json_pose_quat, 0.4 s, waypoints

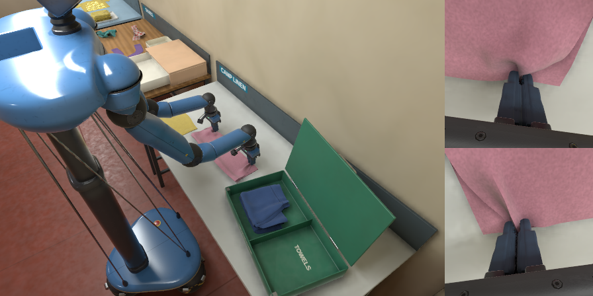R 601 -169 24, 14 1 -99, -2 100 1, 6. L 589 164 23, 14 1 -99, -1 100 0, 4. Base. Camera -39 -937 1111, 37 61 -70, 83 -55 -4
{"right": {"position": [0.601, -0.169, 0.024], "rotation": [0.071, -0.010, 0.997, 0.003], "gripper": 0.006}, "left": {"position": [0.589, 0.164, 0.023], "rotation": [0.070, -0.006, 0.997, 0.003], "gripper": 0.004}, "base": [0.000, 0.000, 0.000]}

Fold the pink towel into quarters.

{"right": {"position": [0.602, -0.180, 0.025], "rotation": [0.071, -0.011, 0.997, 0.004], "gripper": 0.050}, "left": {"position": [0.590, 0.175, 0.024], "rotation": [0.070, -0.005, 0.998, 0.003], "gripper": 0.043}}
